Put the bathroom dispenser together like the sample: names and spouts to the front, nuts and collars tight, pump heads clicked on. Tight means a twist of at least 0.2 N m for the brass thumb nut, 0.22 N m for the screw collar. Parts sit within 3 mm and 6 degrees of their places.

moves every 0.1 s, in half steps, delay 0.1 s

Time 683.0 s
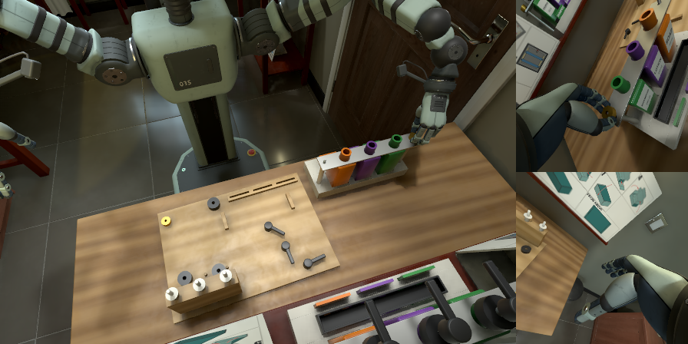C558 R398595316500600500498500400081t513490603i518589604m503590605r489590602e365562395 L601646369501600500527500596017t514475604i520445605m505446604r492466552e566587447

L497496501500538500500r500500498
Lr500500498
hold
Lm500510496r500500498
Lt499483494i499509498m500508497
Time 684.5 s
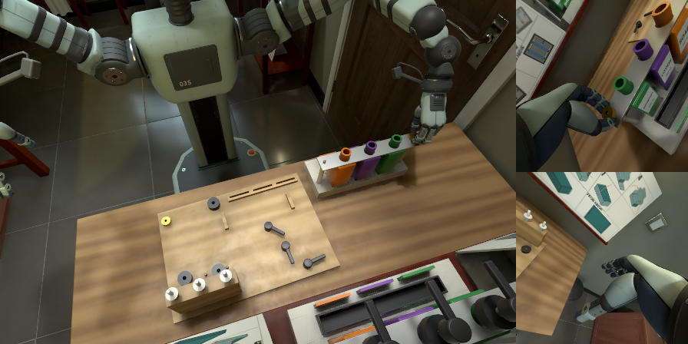C558 R398595317500600500498500400081t513490603i518589604m503590605r489590602e365562395 L601646369501600500503500600017t512475604i520445605m505446604r492466552e567588452

L497496501500504500500r500500498
L497496501500508500500t503481493i499509497m500507497r500500498
L497498501500520500500t503483495i499508498m500506498r500500498
L497496501500532500500t502484495r500500498
L497496501500540500500r500499498
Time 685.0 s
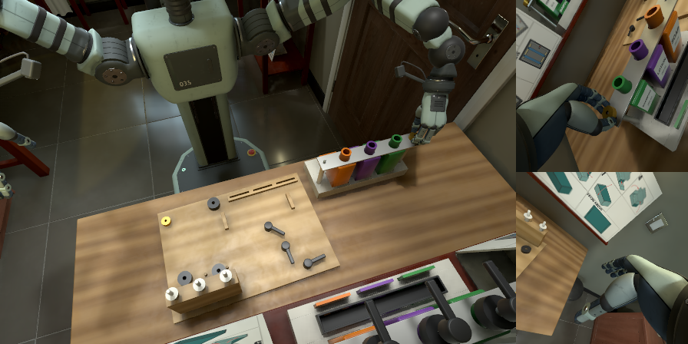C558 R398595317500600500498500400081t513490603i518589604m503590605r489590602e365562395 L601645369501600500516500599017t514475604i520444605m505447604r492466549e566587449

L496498499500540500500
L494498501500526500500
Lr499499499
Lt500481493i499510497
Lt500480492i499511497m500506497
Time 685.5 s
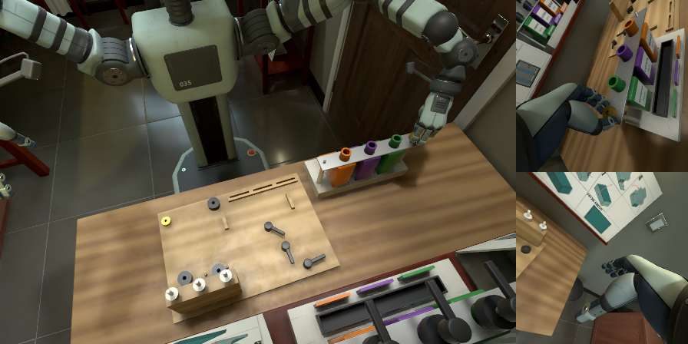C558 R398595317500600500498500400081t513490603i518589604m503590605r489590602e365562395 L601645369501600500535499594017t515475604i520444605m505447604r491464547e566587445

Lt500484495i499508498m500505498
L494498501500494500500t500495498i499503499m500502499
L494498501500488500500t500501500i500499500m500499500
L496496502500486500500
L496496502500486500500t501500500i500499500m500499500
L496498502500486500500t501500500i500499500m500499500
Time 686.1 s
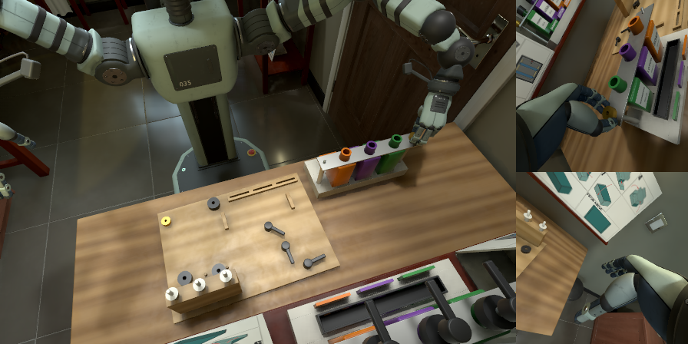C558 R398595316500600500498500400081t513490603i518589604m503590605r489590602e365562395 L601645369501600500526500596021t514478604i520443605m505446605r491464547e566587447

L496498502500488500500t501502500i500497500m500497500
Lt500507500i500493500m500492500r501501503
Lt499509500i500494500m500491500r500501504
Lt498505500i500497500m500494501r500501504
Lm500498501r500501505
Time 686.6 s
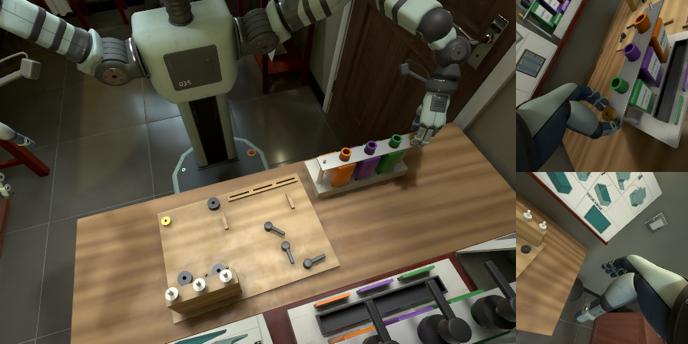C558 R397595316500600500498500400081t513490603i518589604m503590605r489590602e365562395 L601645369501600500521500598035t514484605i520437605m505437605r491465550e566587448

hold
R498490503e502490497 L499490502r500501503e506498499
R498476503e502476497 L499476502e506484499
R497460501e502462497 L499460502r500500501e501466498
R497450501e507454497 L498448503e498454499
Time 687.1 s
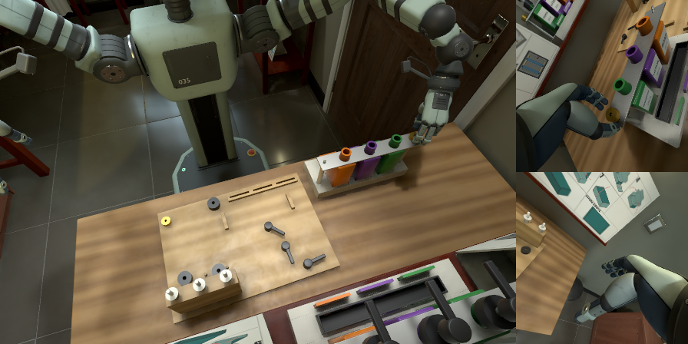C558 R398590316500600500498500400081t513490603i518589604m503590605r489590602e365557395 L601641369501600500521500598036t513485604i520437605m505437606r491467555e567583448

R496444502e510450499 L496442502e497450498
R496450502e506454499 L497448501e499454497
R498456503e502456497 L497454501e499456497
R499458502e502458497 L499456502e501458498
R497458501e502458497 L499456502e500458500
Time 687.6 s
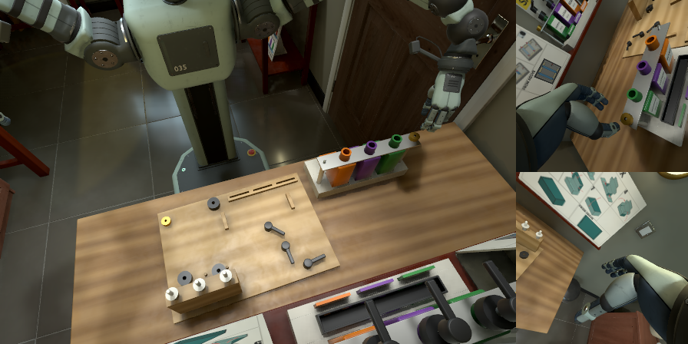C558 R398579317500600500498500400081t513490603i518589604m503590605r489590602e366548395 L601629369501600500521500598036t513485604i520437605m505437606r491466555e566574448

R497460501e502458497 L498458503e501458498
R496464502e498460496 L496462502e501460498
R498472503e493466496 L497470501e503466499
hold
hold
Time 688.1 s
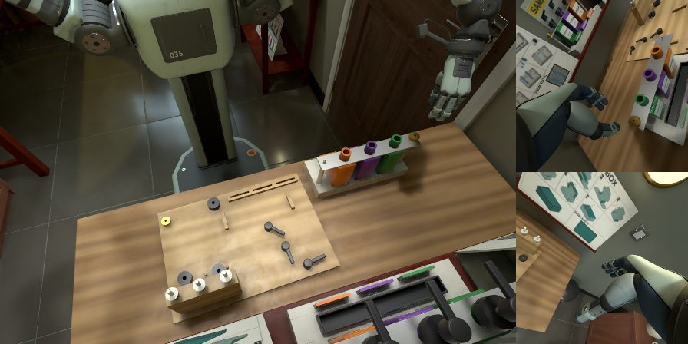C558 R398570317500600500498500400081t513490603i518589604m503590605r489590602e365536395 L601620369501600500521500598036t513485604i520437605m505437606r491466555e567562448

hold
hold
hold
R496498502 B500498498
B501489488
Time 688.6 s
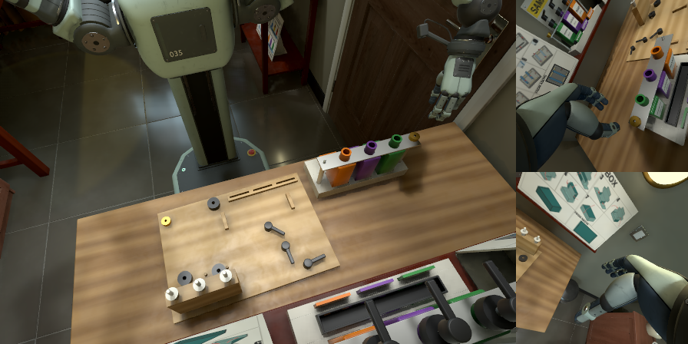C558 R398570317500600500498500400081t513490603i518589604m503590605r489590602e365537395 L601620369501600500521500598036t513485604i520437605m505437606r491466555e567563448

B502474470
B502460453
B502452444
B502451444
B502460454
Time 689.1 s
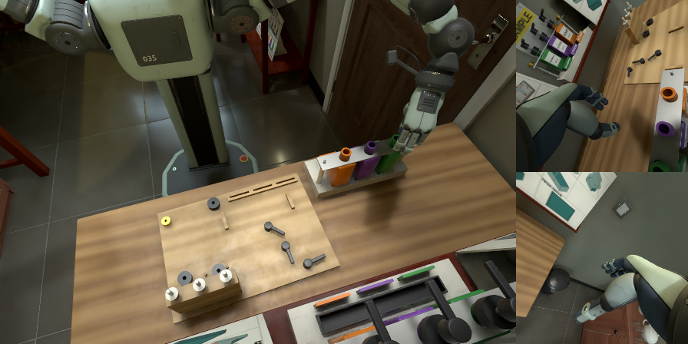C558 R355571319500600500482500402081t513490603i518589604m503590605r489590602e337537403 L565619339501600500537499593036t513485604i520437605m505437606r491466555e545562423

B502476471
hold
hold
hold
hold
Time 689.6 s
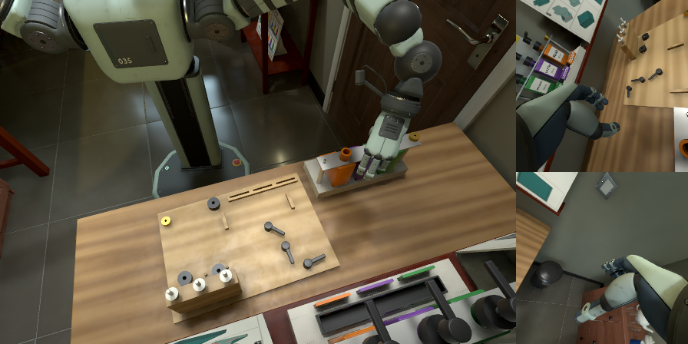C558 R347569323499600500478500403081t513490603i518589604m503590605r489590602e330536406 L556621332500600500541500591036t513485604i520437605m505437606r491466555e538563416

L485490501499500497500
hold
hold
hold
hold
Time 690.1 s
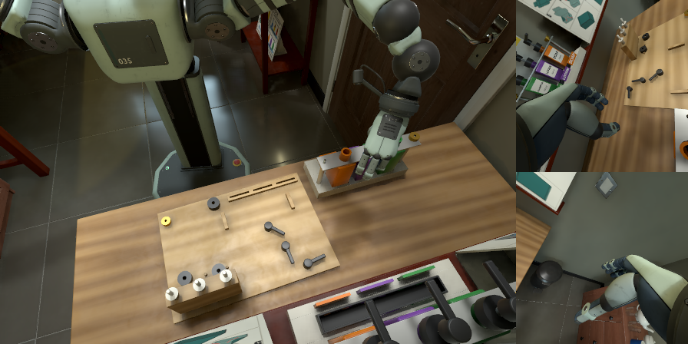C558 R344570323500600500477500403081t513490603i518589604m503590605r489590602e329537406 L555620331501600500541500591036t513485604i520437605m505437606r491466555e538563416

hold
L484486502500498500500
L467478502500494500500t500501500i500498500m501498500
L441490499498488499500t500503500i500497500m501497500
L419512499500484500500
